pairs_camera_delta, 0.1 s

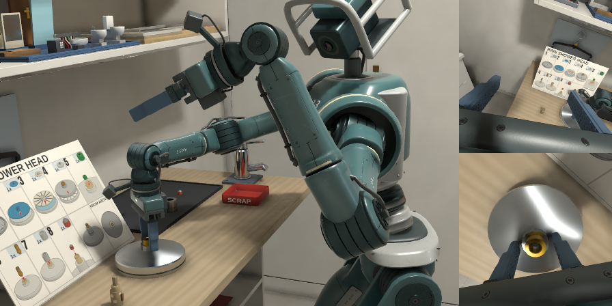R -190 210 1407, 3 97 25, -43 -22 88, 53. L -124 -78 956, -85 40 34, 24 -28 93, 110. Base. Camera 606, -4 -97 -25

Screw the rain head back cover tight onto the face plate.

R: position x=+0 y=+0 z=+0 rotation rx=-1.2 ry=-26.8 rz=-7.0 | L: position x=+0 y=+0 z=+0 | base forward=+0 left=+0 turn_left=+0.0
